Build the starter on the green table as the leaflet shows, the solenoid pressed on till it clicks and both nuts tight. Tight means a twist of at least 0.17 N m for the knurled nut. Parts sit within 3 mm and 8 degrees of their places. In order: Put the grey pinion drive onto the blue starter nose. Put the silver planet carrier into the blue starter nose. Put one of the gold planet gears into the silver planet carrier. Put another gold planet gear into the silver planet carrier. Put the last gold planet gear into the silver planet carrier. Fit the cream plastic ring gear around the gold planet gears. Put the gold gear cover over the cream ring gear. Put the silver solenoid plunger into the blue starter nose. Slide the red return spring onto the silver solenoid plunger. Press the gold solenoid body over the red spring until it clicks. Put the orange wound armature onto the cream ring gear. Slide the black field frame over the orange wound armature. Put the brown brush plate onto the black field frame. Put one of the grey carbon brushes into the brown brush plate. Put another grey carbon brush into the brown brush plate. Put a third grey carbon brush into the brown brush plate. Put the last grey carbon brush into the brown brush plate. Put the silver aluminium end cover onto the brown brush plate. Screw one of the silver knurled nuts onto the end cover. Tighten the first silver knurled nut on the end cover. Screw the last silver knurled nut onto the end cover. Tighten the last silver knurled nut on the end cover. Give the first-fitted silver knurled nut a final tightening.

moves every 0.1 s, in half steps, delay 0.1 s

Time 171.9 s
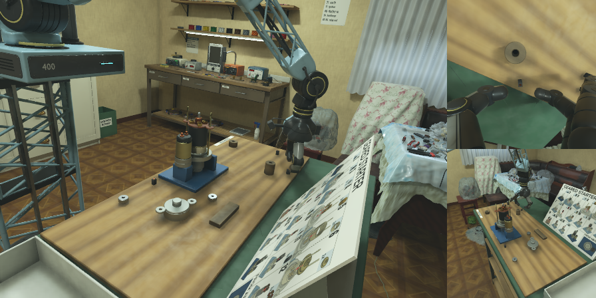C523 R569599457500600508507492599043t500466658i530622660m500532660r470624657e481456434

Rt500508500m500489500
R500502500t500506500m500495500
R499514502500496500500m500495500
R496528502500492500500m500496500
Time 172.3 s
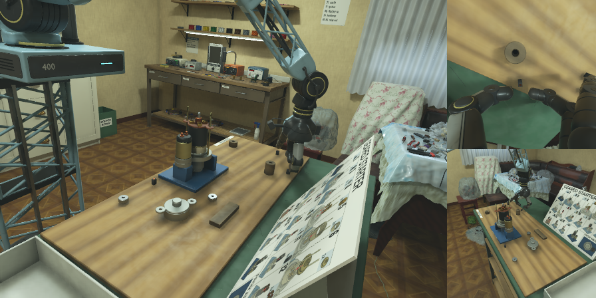C523 R569599457500600508506492599026t500473658i530621660m500523660r470624657e481456434

R497532501500492500500t500502500m500496500
R500528500t500503500
R500518500t500504500
R500512500t500500499m500498499
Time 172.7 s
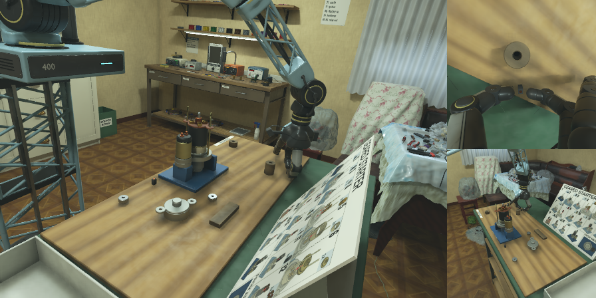C523 R568605458500600508502492600020t500476658i530621660m500519660r470624657e482460433

Rt500502498i500502498m500495498r500498502
Rt500502500i500504497m500500501r500501500
R500500500t500502500i500503497m500499500r500500501
Rt500502501i500504496m500502501r500501499
